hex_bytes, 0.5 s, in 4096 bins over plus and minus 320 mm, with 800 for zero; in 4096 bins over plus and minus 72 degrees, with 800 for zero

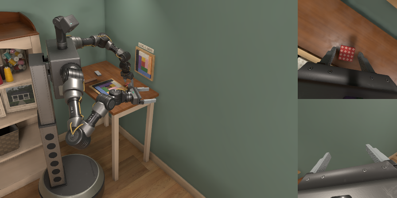R 63 801 1279, 94 7 33, 33 3 -94, 110. L -104 1184 2094, 17 94 30, 87 0 -50, 68. Base. Camera 1224, 4 54 84, 100 -7 0

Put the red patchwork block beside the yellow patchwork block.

8008008008008008000007EE7FC833800800800617800800800
